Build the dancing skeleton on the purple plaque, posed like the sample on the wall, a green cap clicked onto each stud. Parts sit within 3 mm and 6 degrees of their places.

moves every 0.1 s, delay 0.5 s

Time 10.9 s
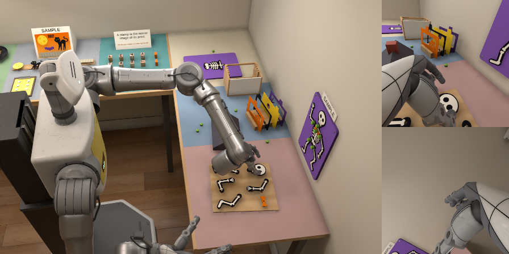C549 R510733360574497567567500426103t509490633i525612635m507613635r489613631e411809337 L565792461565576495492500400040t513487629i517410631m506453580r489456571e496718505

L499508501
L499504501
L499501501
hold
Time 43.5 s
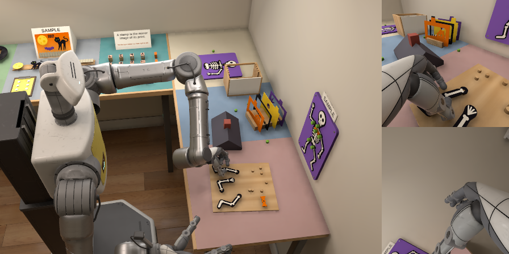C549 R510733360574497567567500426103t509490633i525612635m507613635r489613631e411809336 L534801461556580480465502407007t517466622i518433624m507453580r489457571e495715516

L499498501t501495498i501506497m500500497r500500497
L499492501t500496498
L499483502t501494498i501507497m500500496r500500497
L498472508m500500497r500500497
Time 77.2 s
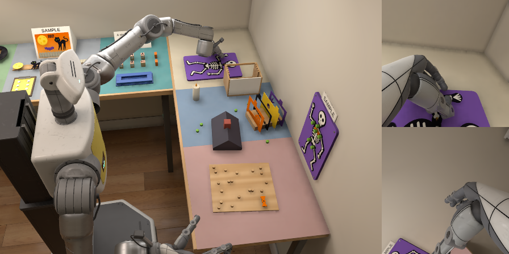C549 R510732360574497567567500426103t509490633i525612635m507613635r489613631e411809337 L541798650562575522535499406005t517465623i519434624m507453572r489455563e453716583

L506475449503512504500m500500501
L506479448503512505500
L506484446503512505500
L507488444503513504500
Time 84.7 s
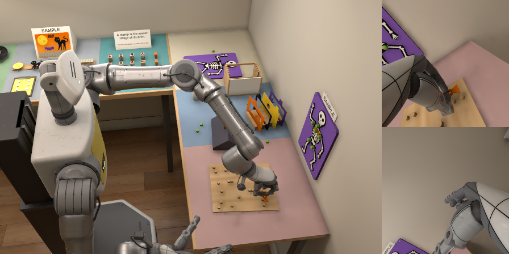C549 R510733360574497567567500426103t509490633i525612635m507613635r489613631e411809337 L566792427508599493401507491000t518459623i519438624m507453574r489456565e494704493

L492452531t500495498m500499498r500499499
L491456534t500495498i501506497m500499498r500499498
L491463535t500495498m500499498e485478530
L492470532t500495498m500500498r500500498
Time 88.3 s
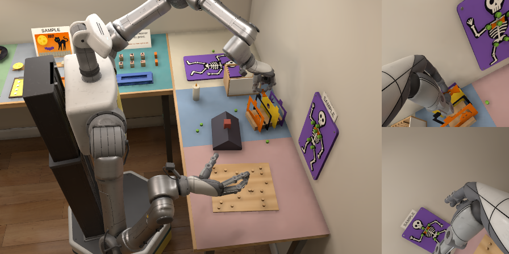C549 R528733417569497572572500431103t509490633i525612635m507613635r489613631e430808387 L570745516508599494402507484000t518460622i519438624m507453573r489456565e486672579

L486501545t500497499
L484502550
L483503552t499497499
L483504552t499497499e475503536
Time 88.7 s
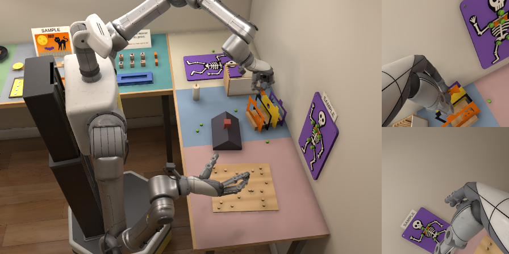C549 R528733417569497572572500431103t509490633i525612635m507613635r489613631e430808387 L569745520508599494402507484000t518460622i519438624m507453573r489456565e484672582

L483506551t499497499e474504533
L483507551t499497499
L483508551t499497499
L484509551t499497499
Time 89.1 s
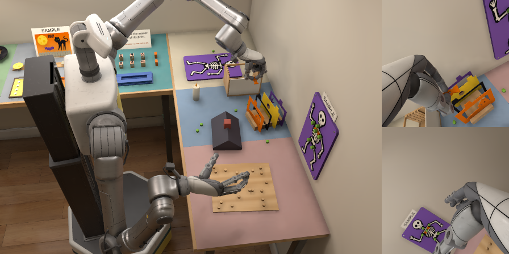C549 R528733417569497572572500431103t509490633i525612635m507613635r489613631e430808387 L563746539508599494402507484000t518460622i519438624m507453573r489456565e477672596

L484511551500499501500t499497499
L484512551t499497499e473511525
L484514550t499497499
L484515548t499497499i501504498
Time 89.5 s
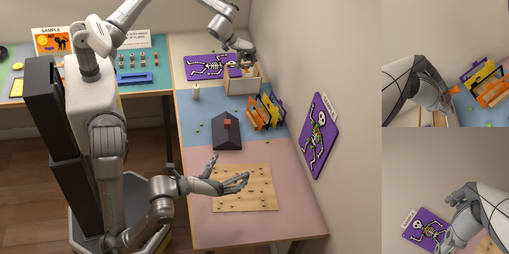C549 R528733417569497572572500431103t509490633i525612635m507613635r489613631e430809387 L557749560508599494402507484000t518460622i519438624m507453573r489456565e466673612

L484518548t499496499i501505498
L485519548t499496499m500500499r500500499
L485521547t499495498i501505497e478515515
L485523545t499494498i501506497m500500498r500499498e480514513
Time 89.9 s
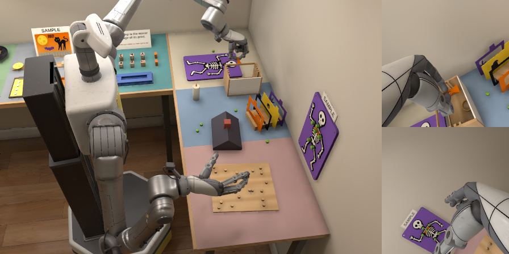C549 R528732417569497572572500431103t509490633i525612635m507613635r489613631e430808387 L551753581508599494402507483000t518460622i519438624m507453573r489456565e453678624

L486525543t499494498m500500498
L486529542t499494498r500499498
L487533539t499494498m500499498
L488536536t499494498
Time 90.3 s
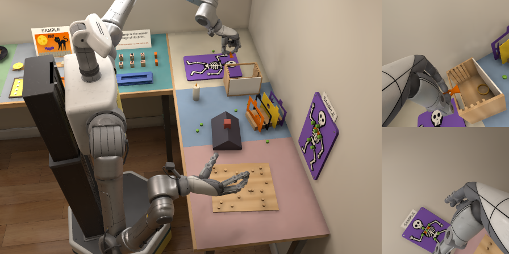C549 R528733417569497572572500431103t509490633i525612635m507613635r489613631e430808387 L545761602507600494402506483000t518460623i519439624m507453573r489456565e442685634

L490539529t499494498
L492539523501499499500t499494498
L495536514t499494498
L497530507t499494498e509513500
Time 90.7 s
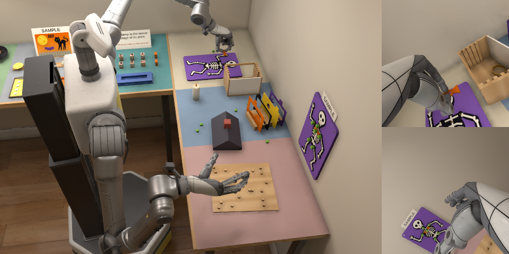C549 R528732417569497572572500431103t509490633i525612635m507613635r489613631e430808387 L540773620507600494402506483000t518460623i519439624m507453571r489454563e434692639

L498521502t499494497e509508499
L499512501t499494497
L499505500500500500500t499494498
L499501499t499494498
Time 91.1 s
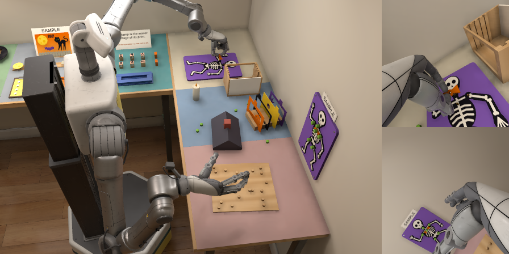C549 R528732417569498572572500431103t509490633i525612635m507613635r489613631e430808387 L536790632508600494402507483000t518460623i519439624m507452569r489454562e432701642

Lt499494498
Lt499494498
Lt499494498
Lt499494498
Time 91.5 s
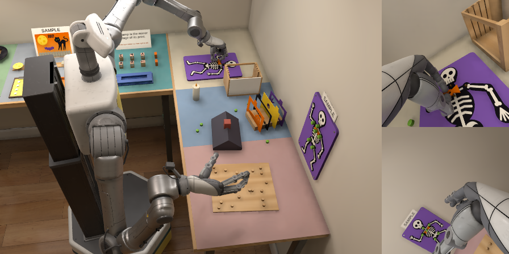C549 R528732417569497572572500431103t509490633i525612635m507613635r489613631e430808387 L536798634508600494402507482000t518460622i519439624m507452569r489454562e434705642

L500499498t499494498
Lt499494498
L500499498t499494497
Lt499494497
Lt499494498
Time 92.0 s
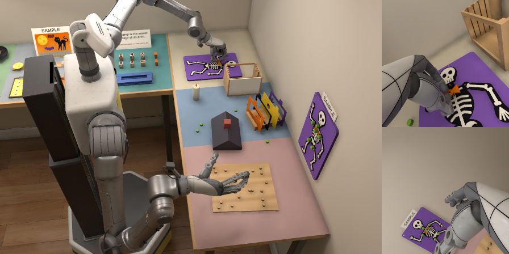C549 R528732417569497572572500431103t509490633i525612635m507613635r489613631e430808387 L536798633508600494402507482000t518460623i519439624m507452569r489454562e434705642

Lt499494498
L501501496499501500500t499494498e497513503
L502504494497503501500t499494498e489536508
L499504501496504502500t499494498e481548510
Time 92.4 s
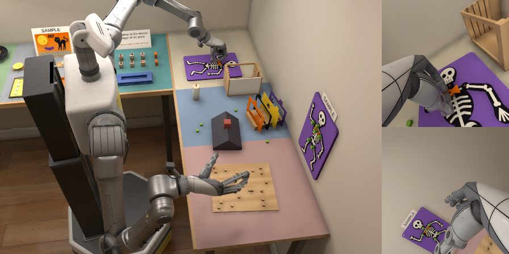C549 R528732417569497572572500431103t509490633i525612635m507613635r489613631e430808387 L536798633508600494402507483000t518460623i519439624m507452569r489454562e435705642

L496503506t499494498e486535506
L497502504t499494498
L500503499t499494498
L500503498t499494498
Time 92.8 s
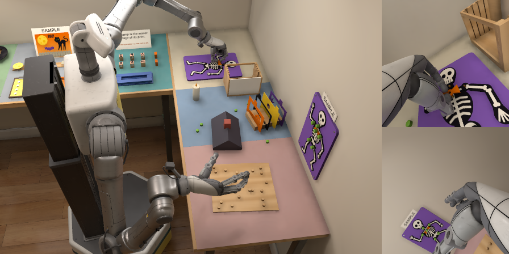C549 R528732417569497572572500431103t509490633i525612635m507613635r489613631e430808387 L537799632508599493402506483000t518460623i519439624m507452569r489454562e434707643

L499503499t499494497
Lt499494497
Lt499494497
Lt499495498i501506497
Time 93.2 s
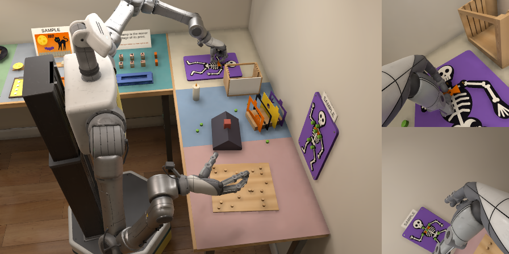C549 R528732418569498572572500431103t509490633i525612635m507613635r489613631e430809387 L536801633505599490401504486000t518460623i519439624m507452569r489454562e429720645

Lt499496499i501505498
Lt499499499i500502499
L499499499t500501500i500499500
hold
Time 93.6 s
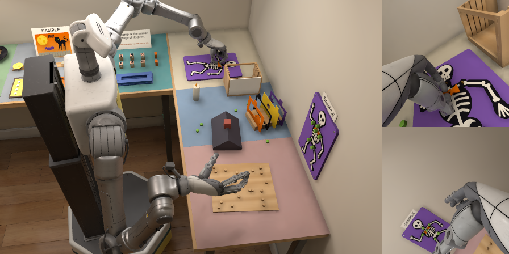C549 R528732417569497572572500431103t509490633i525612635m507613635r489613631e430809387 L536802633506599490401504486000t518460622i519438624m507452569r489454562e429721645

L499498499t500502500i500499500
L499493499t500503500i500498500m500500502r500501501
L499488500t499506500i499495499m500501505r500501504
L498480506501497500500t499508500i499492499m500500506r500501506
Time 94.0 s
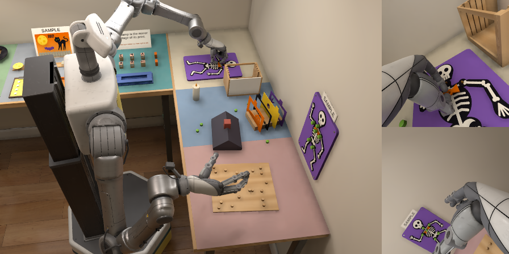C549 R528732417569497572572500431103t509490633i525612635m507613635r489613631e430809387 L536802633506599490401504486000t518459622i519438624m507452569r489454562e429721645

L497476514502494500500t499510500i499490499m500500506r500501506
L495477526503489500500t498511500i499490500m500501505r500501505
L493485536504486500500i499493500m499501504
L492492541504484500500t499505500
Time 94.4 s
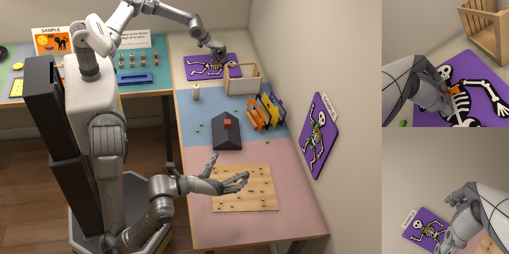C549 R528732417569497572572500431103t509490633i525612635m507613635r489613631e430809387 L536801633506599490401504486001t518461622i519437624m507452570r489455562e429720645

L492499541504483501500r500500501
L493505538504484501500m500500501
L494510533504486501500
L495515525504490500500
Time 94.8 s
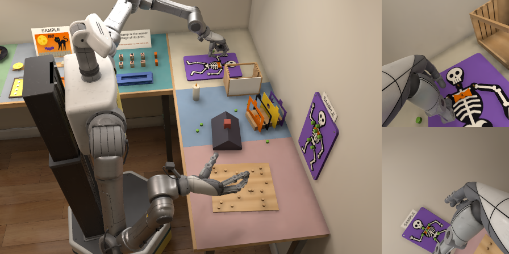C549 R528732417569497572572500431103t509490633i525612635m507613635r489613631e430809387 L535793639506600493403504478016t516472622i518426623m507452577r489456569e426715646

L496517516503493500500
L498515508
L499510502e508503499
hold
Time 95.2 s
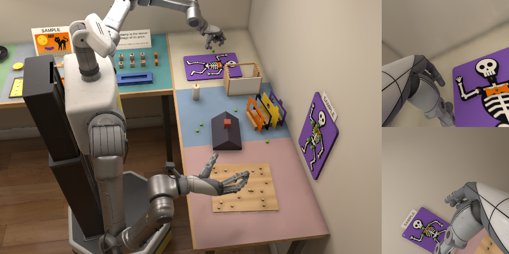C549 R528732417569497572572500431103t509490633i525612635m507613635r489613631e430809387 L532793656507600499410506456023t515477622i517422623m506453580r489457571e425713646

hold
hold
L499499499
L499500499t500498500i500502500
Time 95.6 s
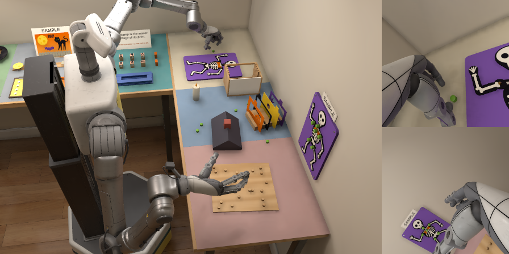C549 R528732417569497572572500431103t509490633i525612635m507613635r489613631e430809387 L531799665506600503416507447023t515477622i517422623m506453580r489457571e427715645

L499502499t501495500i501505500
L500505498
L500507498500499500500t501495500i501505500
L500508498t501496500i500505500
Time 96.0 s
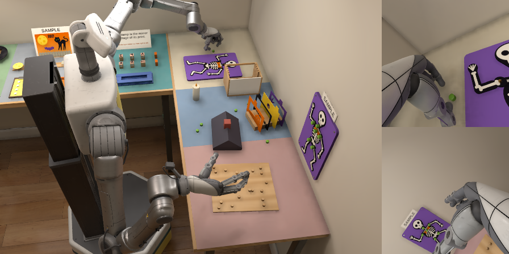C549 R528732417569497572572500431103t509490633i525612635m507613635r489613631e430808387 L531801665506600503416507447023t515477622i517422623m506453580r489457571e428715645

L499507498t501496500i500505500
L499505498501500500500t501496500i500505500
L499502499t501496500i501505500
Lt501496500i501505500
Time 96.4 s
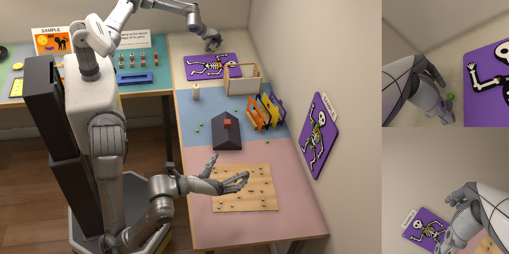C549 R528732417569497572572500431103t509490633i525612635m507613635r489613631e430808387 L531803665506600503416507447016t516472622i518427623m506453580r489457571e428716645

Lt501496500i501505500
Lt500496500i500505500
Lt501496500i500505500
Lt500499500i500502499
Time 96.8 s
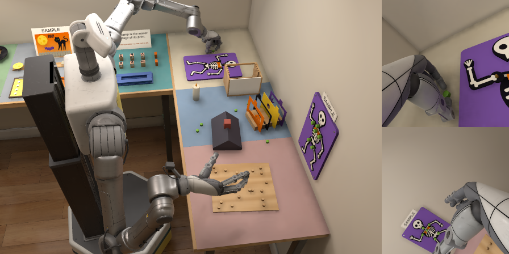C549 R528732417569497572572500431103t509490633i525612635m507613635r489613631e430808387 L531805664506600504416507446009t517468622i518432624m507453580r489457571e429717645

Lt500497499i501504498m500500498r500500498
L499499499m500500496r500500497
L499494499t500496499i500505498r500500497
L500487498t500496499m500500497r500500497
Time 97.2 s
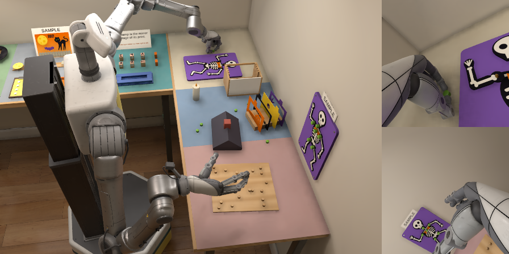C549 R528732417569497572572500431103t509490633i525612635m507613635r489613631e430808387 L531805664506600504416507446003t517464622i519436624m507453580r489457571e430717645

L501477494t500496499m500500497r500500497
L503469488500499500500
L508469476500497500500t500496499m500500497r500499497
L514474464500495500500
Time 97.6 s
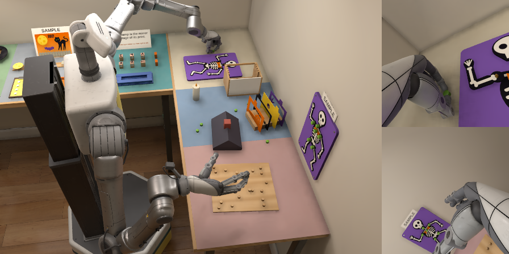C549 R528732417569497572572500431103t509490633i525612635m507613635r489613631e430808387 L531805664506600504416507446002t517463622i519437624m507453577r489456569e430717645

L518484456500495500500
L519493453500495501500
L517503456500495501500
L514510461500495500500
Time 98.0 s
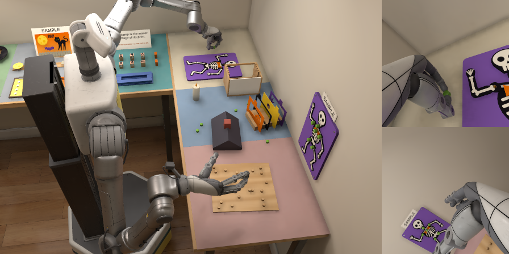C549 R528732417569497572572500431103t509490633i525612635m507613635r489613631e430808387 L532796661506600504417507445002t517463622i519437624m507453574r489456566e428713645

L510516472500496500500e524508492
L506518482e520507493
L502516491500499500500e511507496
L500511497
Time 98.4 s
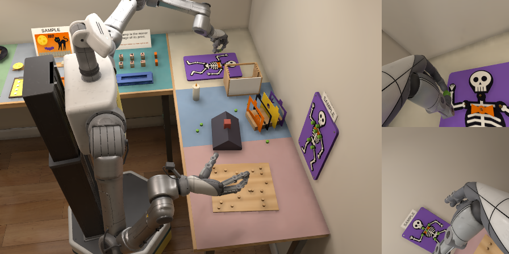C549 R528733417569497572572500431103t509490633i525612635m507613635r489613631e430808387 L539791643505600504421507439002t517463622i519437624m507453572r489455564e435711643

L499505500
hold
hold
L499501500
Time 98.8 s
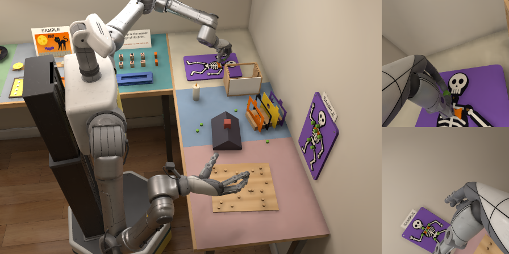C549 R528733417569497572572500431103t509490633i525612635m507613635r489613631e430809387 L543798633505600505424507436002t517463622i519437624m507453572r489455564e444714640

L499503501
L499504501
L499503500
L499502499
L499502499
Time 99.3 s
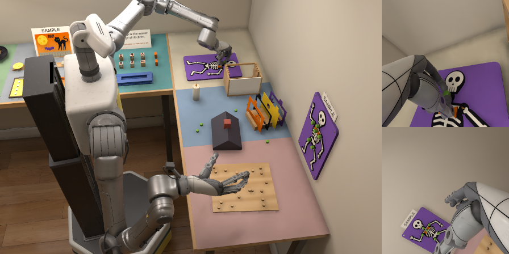C549 R528732417569497572572500431103t509490633i525612635m507613635r489613631e431809387 L543800632505600505424507435002t517463622i519437624m507453572r489455564e445715639

hold
hold
hold
Lt500496499m500499499
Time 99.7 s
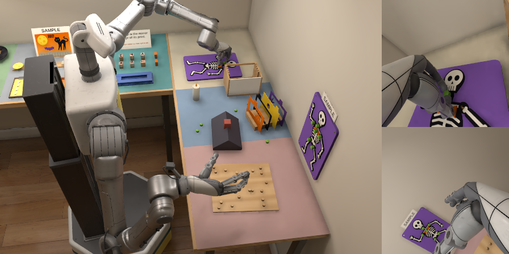C549 R528732417569497572572500431103t509490633i525612635m507613635r489613631e431809387 L543802633505600505424507435002t517463622i519437624m507453572r489455564e446716639

Lt500496499
L499500500t500496499i501504499
Lt500496499
Lt500496499
Lt499496499
Lt499496499
Lt499497499i500503499
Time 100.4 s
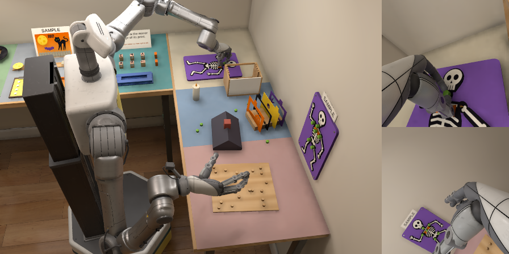C549 R528733417569497572572500431103t509490633i525612635m507613635r489613631e431809387 L543802633505600505424507435002t517463622i519437624m507452571r489455564e446716639

Lt500499500i500501500
L499501500t500501500i500499500
hold
Lt500501500i500499500
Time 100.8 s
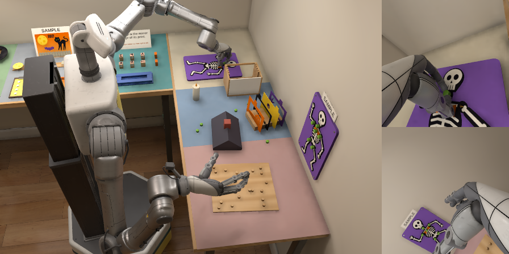C549 R528733417569497572572500431103t509490633i525612635m507613635r489613631e431809387 L543802633505600505424507435002t517463622i519437624m507452571r489455564e446716639

L500499500t500501500i500498500
L500498500t499503500i499496500
L499493500t499508500i499490500m500500503r500501502
L499485499t498510500i498489500m500501506r500501505
L499473496t498510500i498490500m500500506r500501506
L500463492t499506500i499494500m500500505
L501456484500501500500t500502500m500500503r500500503
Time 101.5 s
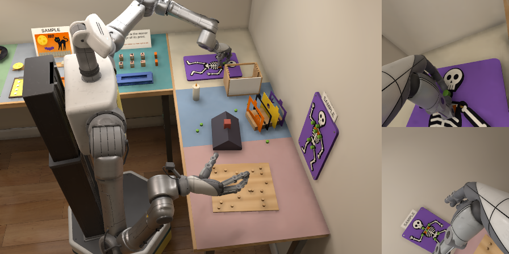C549 R528733417569497572572500431103t509490633i525612635m507613635r489613631e431809387 L543802633505600505424507435005t517465622i519435624m507452571r489455564e446716639

L502455475
L503459466500502500500m500500501
L505465459500502500500m500500501
L505473454500502500500
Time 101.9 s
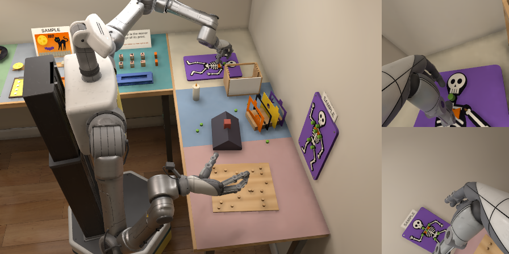C549 R528732417569497572572500431103t509490633i525612635m507613635r489613631e431809387 L543795632505600505424507435021t515476622i517423624m507453577r489457569e445714640

L505480450500502501500
L505488447500503501500
L505494446500503500500e529495483
L505498446499503500500
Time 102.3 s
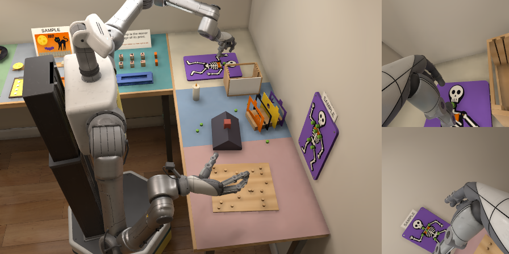C549 R528732417569497572572500431103t509490633i525612635m507613635r489613631e431809387 L545777621506600505423508437023t515476622i517421624m507453580r489457571e444706639

L505499446499503500500
L505500446
L505502446500502500500
L505508448500503500500
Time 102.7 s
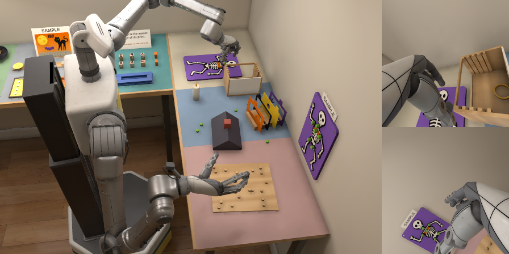C549 R528733417569497572572500431103t509490633i525612635m507613635r489613631e431809387 L547771600506600505421507440023t515476622i517421624m507453580r489457571e453703634

L505516451500503500500
L503526457500502500500
L503534462500502500500
L502540471
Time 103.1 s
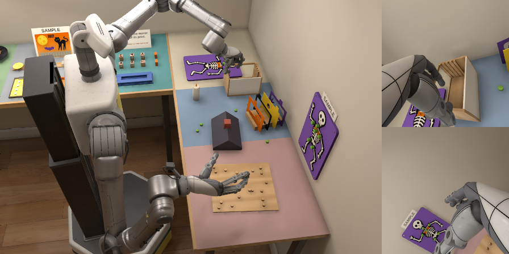C549 R528733417569497572572500431103t509490633i525612635m507613635r489613631e431809387 L549771577506600504419507442023t515476622i517421624m507453580r489457571e466702625

L501541479500501500500
L500538487
L500530493
L499522498
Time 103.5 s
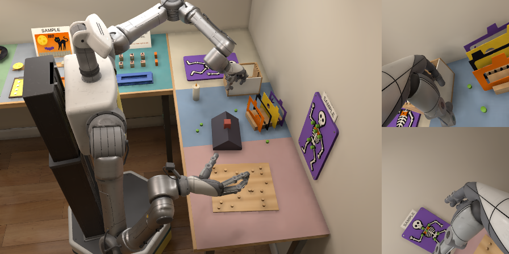C549 R528733417569497572572500431103t509490633i525612635m507613635r489613631e431809387 L551779557506600504417507445023t515476622i517421624m507453580r489457571e479706613

L498514500
L498506501
L499501501
hold
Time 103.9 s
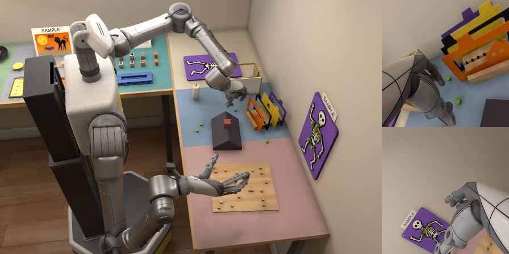C549 R528733417569497572572500431103t509490633i525612635m507613635r489613631e431809387 L552795549505600504416507446023t515476622i517421624m507453580r489457571e486716605

hold
hold
hold
L499498502
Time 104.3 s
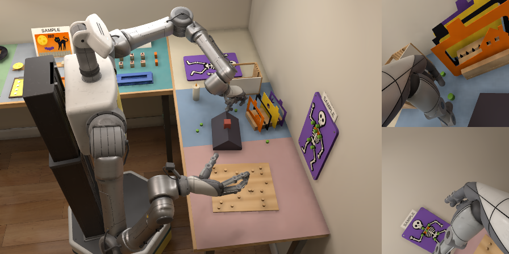C549 R528733417569497572572500431103t509490633i525612635m507613635r489613631e430809387 L552801548506600504416507446023t515476622i517421624m507453580r489457571e487721604

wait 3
L499502500t500497500i500504500
L499506500499501499500t501495500i501505500
L499508501i501505500
L499509501t501495500i501505500
L499508500t501496500i501505500
L499506500t501496500i500505500
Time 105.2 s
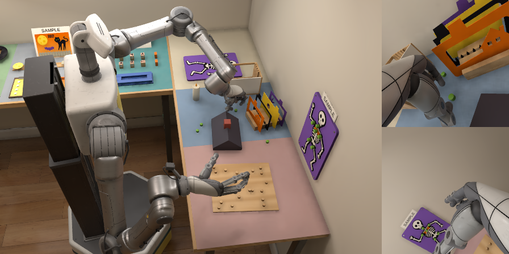C549 R528733417569497572572500431103t509490633i525612635m507613635r489613631e430809387 L552801549506600504416507446023t515476622i517421624m507453580r489457571e487721604

Lt501496500i500505500
L499500501t501496500i500505500
Lt501496501i501505500
Lt501496501i501506500
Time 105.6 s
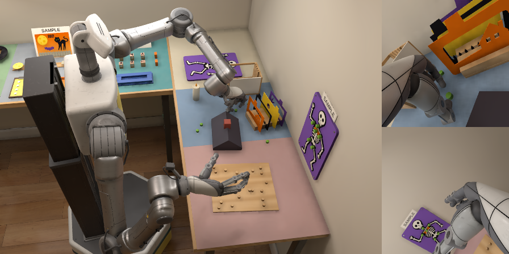C549 R528733417569497572572500431103t509490633i525612635m507613635r489613631e430809387 L552804549506600503416507447015t516471622i518427624m507453580r489457571e487723604

Lt501496501i501506500
Lt501495500i500506500
Lt500497499i500503498m500500499
L500499501t500496498i500504497m500500497r500500497
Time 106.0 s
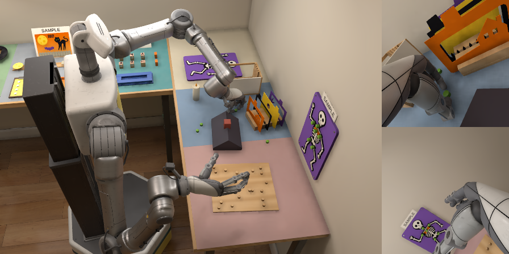C549 R528733417569497572572500431103t509490633i525612635m507613635r489613631e430809387 L552805548506600503416507447007t517466622i518433624m507453580r489457571e487724604

L499494501m500500496
L499485501t501494498i501505498r500500497
L498472503m500500497r500500497
L497462506500499500500m500500497r500500497
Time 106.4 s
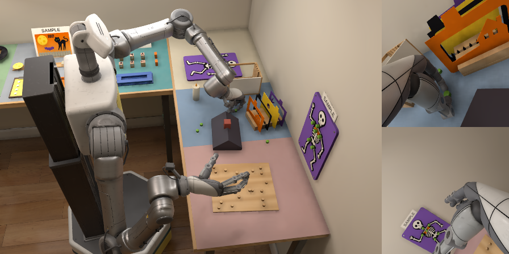C549 R528733417569497572572500431103t509490633i525612635m507613635r489613631e430809387 L552805548506600503415507447003t517464623i519438625m507453580r489457571e487723604

L497454512t500495499i500504498m500500497r500499497
L495452519500498501500
L493454527500497501500
L492459535500495500500t500495499
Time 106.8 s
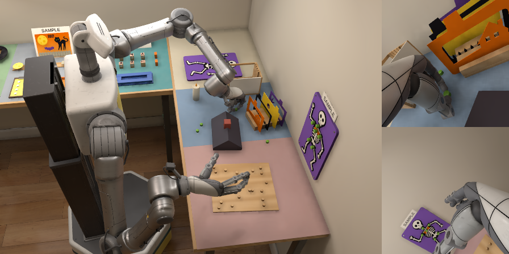C549 R528733417569497572572500431103t509490633i525612635m507613635r489613631e431809387 L552803549507600503416507447002t517464622i519438624m507453576r489457568e487722605

L491469543500494500500t500495499i501505498
L490477548500494500500t500495499
L489487551500494501500t500496499
L489495553500494501500
